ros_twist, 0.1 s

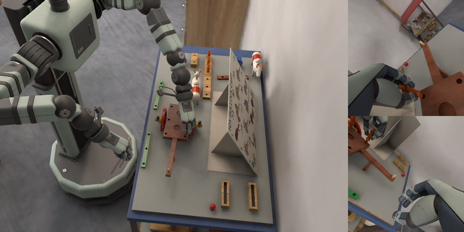R 469 -334 184, 8 0 -100, 99 8 8, 18, tips 13 24 105, 19 55 106, 5 54 106, -9 33 55. L 607 -110 131, 11 -11 -99, -59 79 -16, 7, tips 12 -29 105, 20 -49 105, 5 -50 106, -8 -35 51. Base. Camera 859 -834 1171, -24 58 -78, 92 40 2

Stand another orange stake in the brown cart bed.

right_twist: {linear: {x: 0.000, y: 0.000, z: 0.000}, angular: {x: 0.00, y: 0.00, z: 0.00}}
right_gripper: {position: 0.018}
right_thumb: {thumb_x: 0.000, thumb_y: 0.000, thumb_z: 0.000}
right_index: {index_x: 0.000, index_y: 0.000, index_z: 0.000}
right_middle: {middle_x: 0.000, middle_y: 0.000, middle_z: 0.000}
right_ring: {ring_x: 0.000, ring_y: 0.000, ring_z: 0.000}
left_twist: {linear: {x: -0.003, y: 0.000, z: -0.026}, angular: {x: 0.00, y: 0.00, z: 0.00}}
left_gripper: {position: 0.000}
left_thumb: {thumb_x: 0.000, thumb_y: 0.000, thumb_z: 0.000}
left_index: {index_x: 0.000, index_y: 0.000, index_z: 0.000}
left_middle: {middle_x: 0.000, middle_y: 0.000, middle_z: 0.000}
left_ring: {ring_x: 0.000, ring_y: 0.000, ring_z: 0.000}
cmd_vel: {linear: {x: 0.000, y: 0.000}, angular: {z: 0.00}}
